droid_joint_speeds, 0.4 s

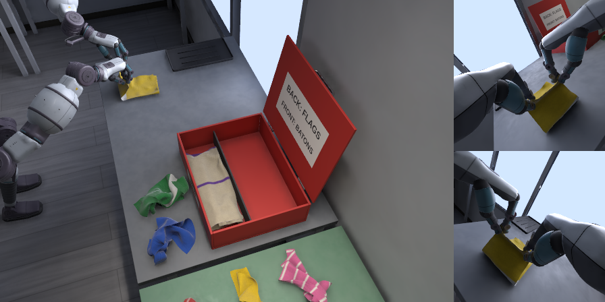R joints 59 50 -31 114 47 -50 21, 761 -197 106, 27 25 -93, 87 36 35, 0, tips 21 45 154, 30 64 155, 6 62 155. L joints 122 31 -113 110 20 -48 97, 762 -84 106, 27 -23 -93, -87 35 -34, 0, tips 21 -45 155, 30 -64 155, 6 -62 154. Torso joints 407. Base. Camera 757 -1591 1254, 20 59 -78, 95 -32 0

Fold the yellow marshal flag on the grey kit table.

[0.39, -0.24, -0.21, -0.54, 0.29, -0.34, -0.25, 1.00, 0.000, 0.000, 0.000, 0.000, 0.000, 0.000, 0.000, 0.000, 0.000, 0.18, -0.26, -0.25, -0.56, 0.91, 0.48, -0.46, 1.00, 0.000, 0.000, 0.000, 0.000, 0.000, 0.000, 0.000, 0.000, 0.000, 0.003, 0.000, 0.000, 0.000]
